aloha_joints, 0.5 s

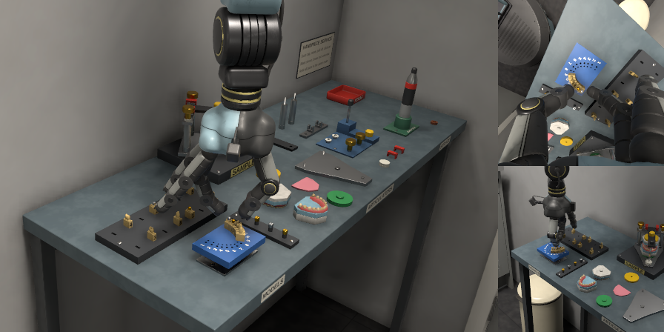R joints -39 71 -4 107 59 4 -68, 503 315 89, 0 0 -100, 69 72 0, 22, tips 0 -24 175, 30 107 171, 0 21 178, -30 108 170. Torso joints 860. Camera -159 841 589, 68 -57 -45, -60 -79 9
[-0.682, 1.235, -0.068, 1.874, 1.034, 0.070, -1.181, 0.15, 0.000, -0.024, 0.175, 0.030, 0.107, 0.171, 0.000, 0.021, 0.178, -0.030, 0.108, 0.170, 0.860]

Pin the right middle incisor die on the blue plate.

[-0.858, 1.375, -0.431, 1.548, 1.083, 0.481, -0.629, 0.15, 0.000, -0.024, 0.175, 0.030, 0.123, 0.158, 0.000, 0.021, 0.178, -0.030, 0.123, 0.159, 0.859]
